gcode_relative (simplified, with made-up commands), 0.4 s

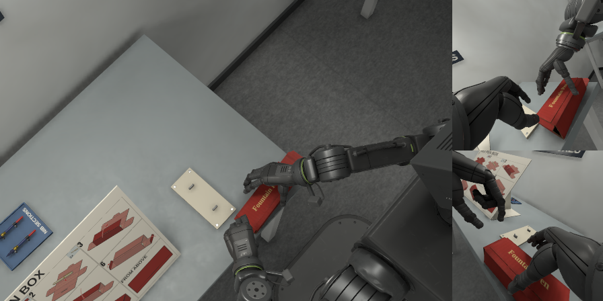R 350 90 66, -2 41 -91, 91 38 15, 81, tips 12 -7 104, 18 86 105, 3 86 105, -11 87 102, -24 85 87. L 326 180 103, 28 -40 -87, -81 39 -44, 15, tips 13 -20 105, 13 -59 105, 5 -36 62, -9 -34 55, -18 -33 50. Base. Camera 162 405 1467, 23 -23 -95, -74 -68 -1

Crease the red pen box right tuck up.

T1 G91 G1 X3.9 Y-61.3 Z27.1 A0.0 B-7.7 C12.4 S80.6
T2 G91 G1 X0.0 Y0.0 Z0.0 A0.0 B0.0 C0.0 S14.8
